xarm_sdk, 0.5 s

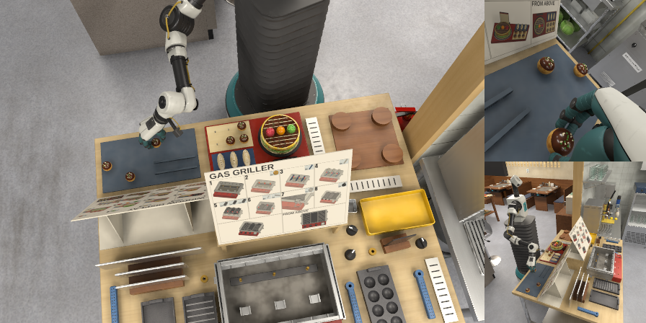R 332 -693 59, 0 0 -100, 1 -100 0, 28, tips 15 24 124, 24 67 125, 6 67 125, -10 41 60, -21 40 54. Base. Camera 1090 -641 1538, -35 13 -93, 41 91 -2
arm.set_servo_cartesian([332.4, -692.8, 59.3, 180.0, -0.1, 0.4])
arm.set_gripper_position(249)
arm.move_thumb(15.1, 24.2, 124.2)
arm.move_index(24.3, 67.1, 125.2)
arm.move_middle(5.8, 67.4, 125.4)
arm.move_ring(-9.8, 40.6, 60.2)
arm.move_little(-20.8, 39.9, 54.1)
base.move(0.0, 0.0, 0.0)

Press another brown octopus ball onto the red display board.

arm.set_servo_cartesian([331.7, -692.8, 78.5, 180.1, 0.0, 0.4])
arm.set_gripper_position(119)
arm.move_thumb(16.2, 41.3, 119.6)
arm.move_index(23.1, 58.7, 123.1)
arm.move_middle(5.6, 59.2, 122.9)
arm.move_ring(-9.7, 42.3, 55.8)
arm.move_little(-21.2, 40.9, 51.4)
base.move(0.0, 0.1, 0.0)
